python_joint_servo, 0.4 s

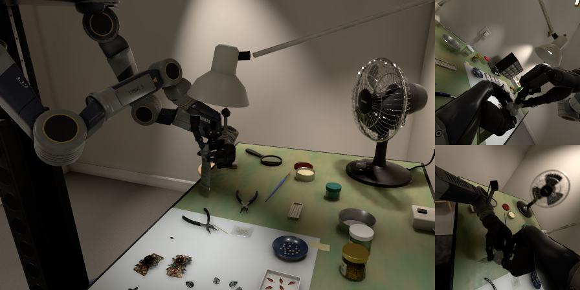R joints -9 47 -61 80 28 -71 22, 418 174 192, 0 -4 -100, 64 77 -3, 3, tips 11 33 124, 19 58 125, 7 44 75, -10 42 67, -21 40 60. L joints 43 24 -23 40 97 -101 -25, 419 175 153, -37 -93 5, -93 37 0, 26, tips 15 -25 124, 23 -66 125, 6 -65 125, -10 -43 56, -22 -42 51. Torso joints 654. Camera 811 -621 518, -38 85 -35, 92 40 -4
right.servo_j([-0.161, 0.822, -1.064, 1.402, 0.485, -1.246, 0.386])
right.gripper.move(0.003)
right.move_thumb(0.011, 0.033, 0.124)
right.move_index(0.019, 0.058, 0.125)
right.move_middle(0.007, 0.044, 0.075)
right.move_ring(-0.010, 0.042, 0.067)
right.move_little(-0.021, 0.040, 0.060)
left.servo_j([0.752, 0.418, -0.404, 0.707, 1.688, -1.760, -0.429])
left.gripper.move(0.026)
left.move_thumb(0.015, -0.025, 0.124)
left.move_index(0.023, -0.066, 0.125)
left.move_middle(0.006, -0.065, 0.125)
left.move_ring(-0.010, -0.043, 0.056)
left.move_little(-0.022, -0.042, 0.051)
torso.move(0.654)

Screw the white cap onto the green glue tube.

right.gripper.move(0.006)
right.move_thumb(0.017, 0.029, 0.124)
right.move_index(0.015, 0.063, 0.125)
right.move_ring(-0.010, 0.042, 0.066)
left.gripper.move(0.001)
left.move_thumb(0.017, -0.042, 0.119)
left.move_index(0.022, -0.059, 0.123)
left.move_middle(0.005, -0.055, 0.121)
left.move_ring(-0.011, -0.043, 0.056)
left.move_little(-0.021, -0.041, 0.052)
